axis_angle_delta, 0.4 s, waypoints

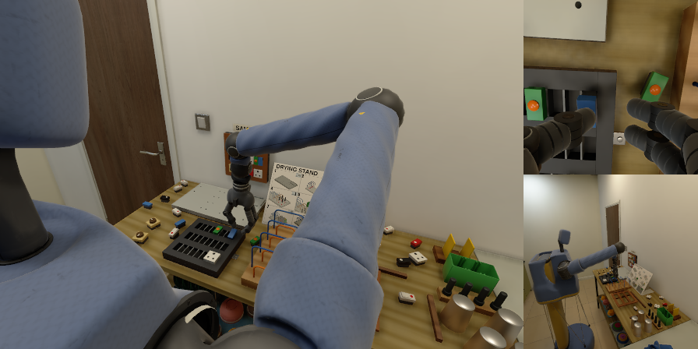R 695 117 95, -2 3 -100, 0 -100 -3, 31, tips 0 -27 177, 15 26 178, -15 26 178. Base. Camera -19 -268 738, 82 34 -45, 39 -92 2

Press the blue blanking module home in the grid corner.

position: 0.5 0.0 -1.5; gripper: 3.1; thumb: 0.0 0.0 0.0; index: 0.0 0.0 0.0; middle: 0.0 0.0 0.1
base: 0.0 0.0 0.0
